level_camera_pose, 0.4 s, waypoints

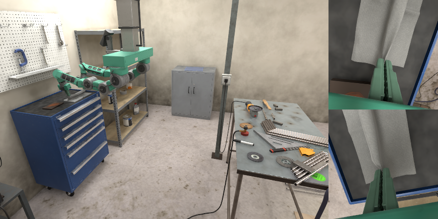R -887 647 2023, -4 97 -24, -95 4 30, 3. L -954 644 1807, 11 97 22, 95 -4 -30, 2. Base. Camera 774, -1 40 91, 100 1 0
R278662756496597476405504530003 L261661702511597522595496470002 B500500500

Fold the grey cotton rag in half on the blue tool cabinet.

R285665755507596472405515529004 L269664701522596519595484472004
